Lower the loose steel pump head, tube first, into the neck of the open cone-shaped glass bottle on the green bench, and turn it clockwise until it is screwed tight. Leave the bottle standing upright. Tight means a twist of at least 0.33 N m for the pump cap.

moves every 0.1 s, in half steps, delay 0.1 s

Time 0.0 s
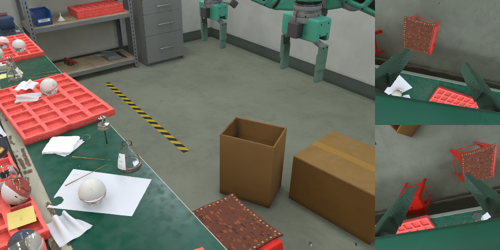C529 R521610594500600500553500415104e609578611 L570596480500600500553500415104e656563504

hold
B502498505
B508491517
B516483533
B525475549
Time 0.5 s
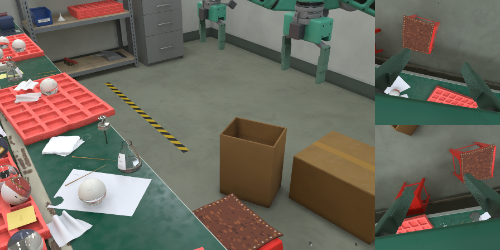C529 R516611588500600500557500418104e602578609 L570597477500600500557500418104e655563505

B531470560
B534467567
B536465571
B535467569
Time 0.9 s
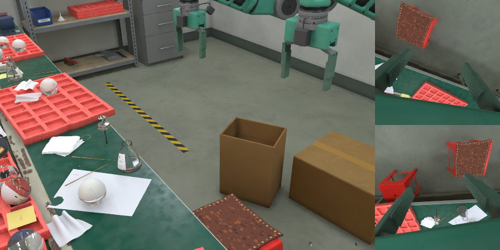C529 R495610562500600500571500430104e576578599 L569596463500600500571500430104e648563507

B532469564
B526475552
B520484538
B511493522
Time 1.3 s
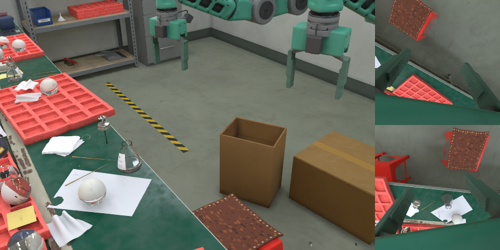C529 R482610537500600500582500442104e556578587 L571596451500600500582500442104e642563507

hold
hold
hold
hold
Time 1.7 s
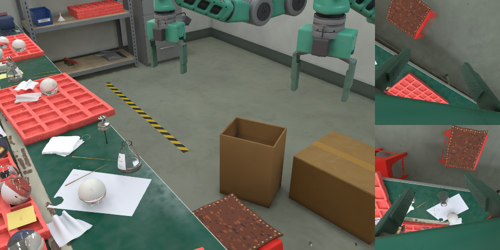C529 R482610535500600500582500443104e556578585 L572596450500600500582500443104e642563507

hold
hold
hold
R488492499500480500500e500498500 L482498505494522504500e494514504
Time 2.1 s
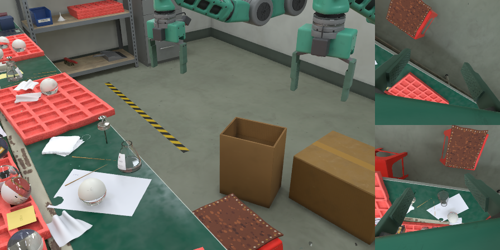C529 R482610535500600500582500443104e556578585 L572596450500600500582500443104e642563507

R476484498500458500500 L465494510486544507500
R464476498500440500500 L449492517481564509500
R460472499500432500500 L441488520477572510500
R456472497500424500500 L435490520472582508500
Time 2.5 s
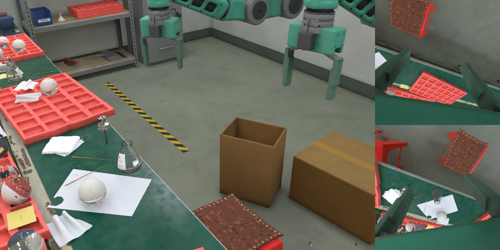C529 R476606534500600500597500476104e550576583 L563595453492599490555496416104e641567510

R452468497500416500500e461474483 L429490523468588508500
R446466498500410500500e459462483 L422486525464594506500
R446464498500406502500e459458485 L418484528458596503500
R444464496500400502500 L414484530452600501500
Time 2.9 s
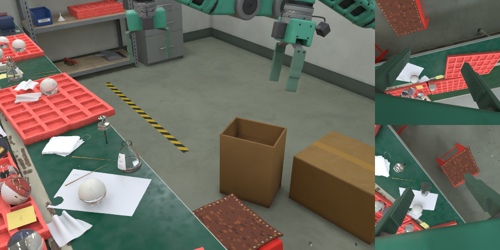C529 R466600534500600500593499536104e542569579 L548592458477594475495473404104e640569515

R442460496500396502500 L410484532448602499500
R440460496500394500500 L408482534442602498500
R440458496498394500500 L406478534438600496500
R440460498498394500500 L408480534433594492500
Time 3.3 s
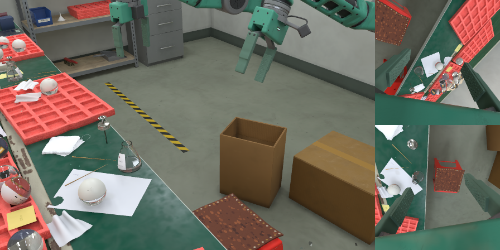C529 R454592533501600500545500589104e531564575 L530589465456582464438443446104e639573520

R440460498500392502500 L408478534429592493500
R440462496500396502500 L410478536427586493500
R442462496500398502500 L414478536425580493500
R444464498498402500500 L416480534425572493500
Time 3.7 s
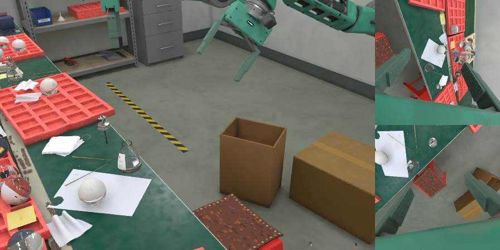C529 R442584532500600500474500597104e520557572 L512584472436565459424440522104e637576523

R448464497498408500500 L422480531425564493500
R452466497500414500500 L428482531427556495500
R456470497500420502500 L434482528432550497500e490500507
R460474499500428502500 L442484526440542496500
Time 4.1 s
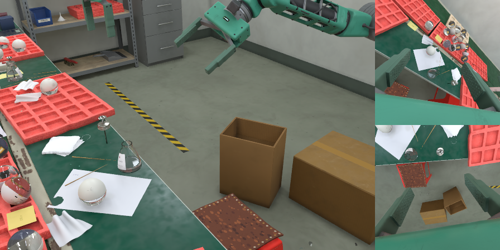C529 R432577532501600500424500564104e511549569 L497581478422548460442468575104e635577525

R464478498498438502500 L447484522446536498500
R470482498500450500500 L457488519454528499500
R478488499500460500500 L467492516464520500500
R488494499500476500500 L483494509478510501500
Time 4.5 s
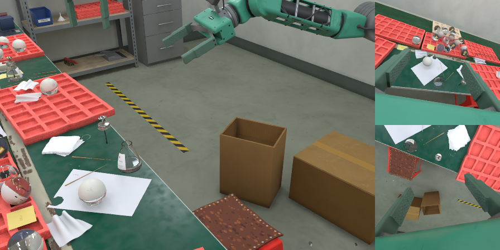C529 R426573532500600500405500532104e506543568 L488578483414536463459497591104e632577525

L494500502492504501500
hold
hold
hold
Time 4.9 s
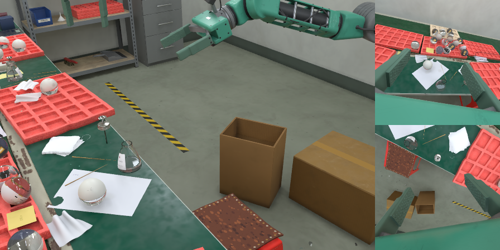C529 R425573532500600500404500528104e506542568 L487578483414534463461500592104e632577526

R500502500
R500508500e500510500 L500506500e500506500
R500516500e500520500 L500516500e500516500
R500526500e500528500 L500528500e500528500
R500534500e500534500 L500534500e500536500
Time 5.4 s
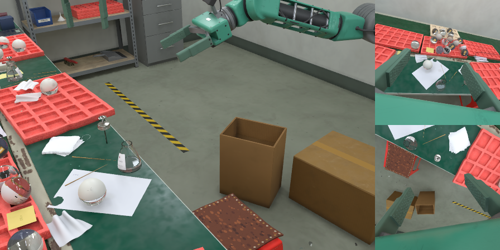C529 R425575532500600500404500528104e506544568 L487579483414534463461500592104e632578526

R500544500e502542500 L500542500e500544500
R502552500e502550500 L500550500e500548500
R502558500e502556500 L500558500e502550500
R500554500e500554500 L500556500e502548500
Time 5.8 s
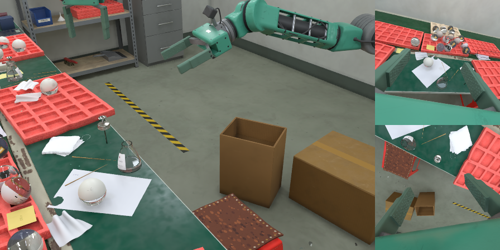C529 R425585532500600500404500528104e506555568 L487589483414534463460500592104e632589526

R500550500e500550500 L500552500e502548500
R498542500e500544500 L500544500e500546500
R500544500e500544500 L500542500e500546500
R500544500e500544500 L500544500e500546500
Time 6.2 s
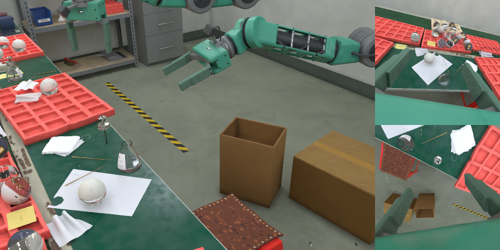C529 R425595532500600500404500528104e506565568 L487599483414534463460500592104e632599526

R500548500e500546500 L500546500e500546500
R500544500e500544500 L500544500e500544500
R500546500e500546500 L500546500e500544500
R500542500e500544500 L500544500e500544500
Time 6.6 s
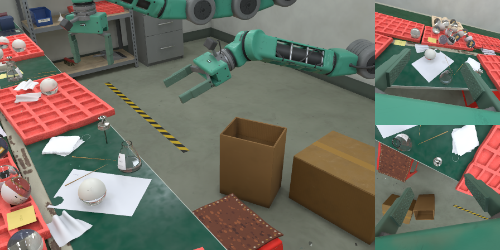C529 R425604532500600500404500528104e506574568 L487608483414534463460500592104e632608526

R500542500e500544500 L500542500e500544500
R500544500e500544500 L500542500e500546500
R500544500e500544500 L500544500e500546500
R500546500e502546500 L500546500e500546500
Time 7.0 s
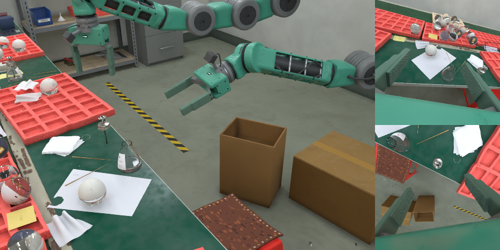C529 R425613531500600500404500528104e506583568 L487617483414534463460500592104e632617526

R500546500e500546500 L500548500e500544500
R500544500e500544500 L500546500e500544500
R500542500e500544500 L500542500e500544500
R500546500e500546500 L500546500e500546500
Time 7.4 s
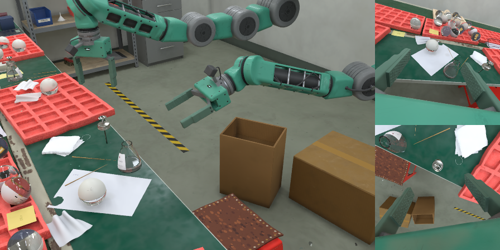C529 R425622532500600500404500528104e506592568 L487627483414534463460500592104e632626526

R500544500e500542500 L500542500e500544500
R500540500e500540500 L500540500e500540500
R500540500e500540500 L500540500e500540500
R500540500e500540500 L500542500e500540500
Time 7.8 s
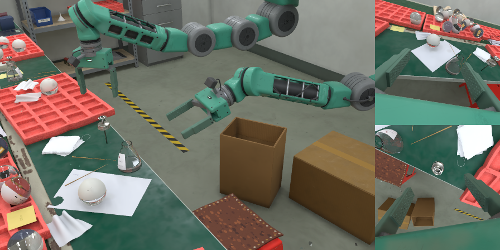C529 R425630532500600500404500528104e506601568 L487635483414534463460500592104e632635526

R500538500e500538500 L500538500e500538500
R500538500e500538500 L500538500e500538500
R500536500e500538500 L500536500e500538500
R500536500e500536500 L500536500e500538500
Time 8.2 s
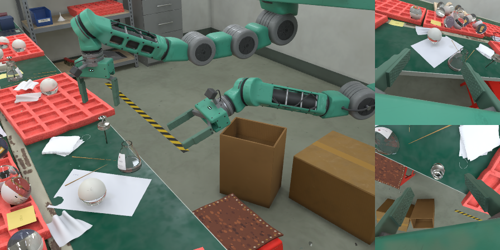C529 R425638532500600500404500528104e506608568 L487643483414534463460500592104e632642526

R500530500e500532500 L500532500e500534500
R500524500e500526498 L500524500e498530498
R500514500e500516498 L500512500e498520498
Re500506500
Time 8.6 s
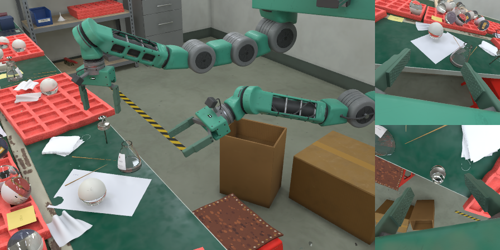C529 R425644532500600500404500528104e506614568 L487649483414534463461500592104e632648526

Re500500500 Le500500500
hold
hold
hold
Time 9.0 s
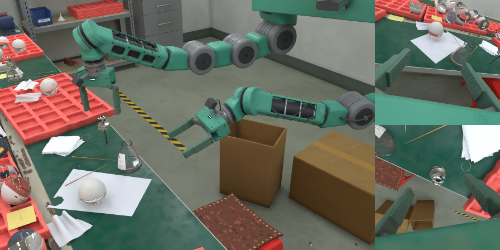C529 R425644532500600500404500528104e506614568 L487649483414534463460500592104e632648526

R498526498500500500488
R496550496500500500474
R498568496
R500564496500498502463
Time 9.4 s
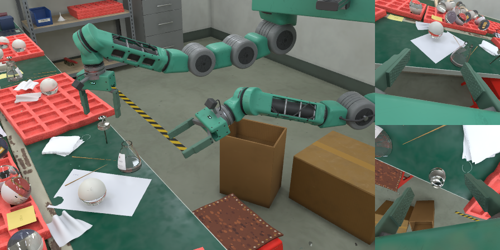C529 R425650531500600500404500528103e506618568 L487649483414534463460500592104e632648526

R500554498
R498542498500500500467
R498530498
R498522500
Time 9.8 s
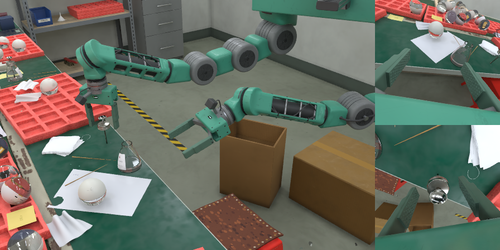C529 R425660531500600500404500528071e507624568 L487649483414534463460500592104e632648526

R500512500
hold
hold
hold
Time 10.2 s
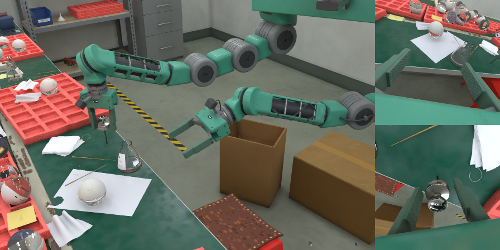C529 R425663531500600500404500528060e507625569 L487649483414534463460500592104e632648526

R500500500500500500465
hold
hold
hold
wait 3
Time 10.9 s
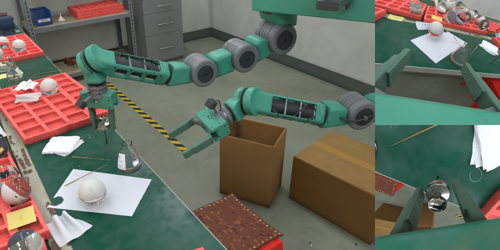C529 R425663531500600500404500528047e507625569 L487649483414534463460500592104e632648526

hold
hold
hold
R500496500
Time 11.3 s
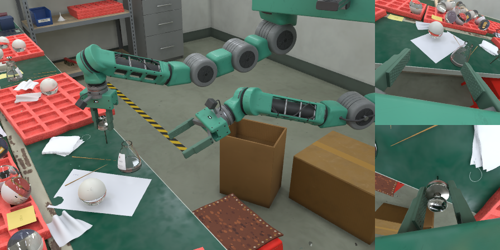C529 R425663531500600500404500528039e507625569 L487649483414534463460500592104e632648526

R504476496500498500500
R509452491
R519434481500496500500
R528430472500492500500
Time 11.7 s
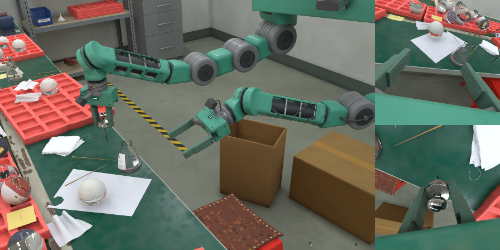C529 R426656529500600500404500527039e507622567 L487649483414534463460500592104e632648526

R541434459500490500500
R553444448500488500500
R560452442500486498500
R568460437500484498500
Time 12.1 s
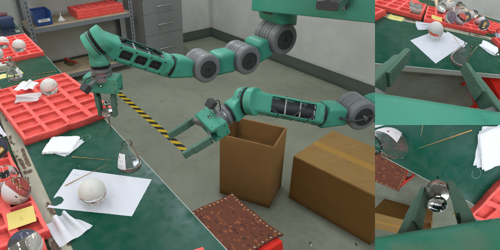C529 R435644521499600500402499520039e512616563 L487649483414534463460500592104e632648526

R570470433500482500500
R572482431500482500500
R570488433500482500500
R559494446500486500500
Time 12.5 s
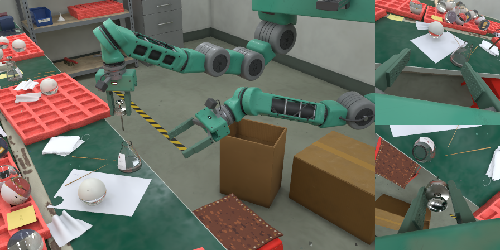C529 R449639507499600500400499508039e520612558 L487649483414534463460500592104e632648526

R541496459500490500500
R521500479500494498500
R506498494
hold
